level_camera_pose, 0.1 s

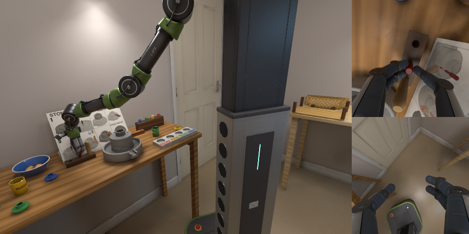R 482 261 1252, 4 86 50, 100 1 -8, 64, tips 0 -41 145, 12 40 147, -12 40 146. L -568 448 845, 7 100 -5, -79 9 60, 10, tips 0 14 145, 12 -12 147, -12 -14 146. Base. Camera 511, -2 31 95, 100 6 0
R621565563504586550600501492064t500500500i500500500m500500500 L358612461507600495421509560010t500500500i500500500m500500500 B500500500

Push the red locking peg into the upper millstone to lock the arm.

R621565563503586550600501492064m500501500 L358612461507600495421509560000t500495500i500505500m500504500
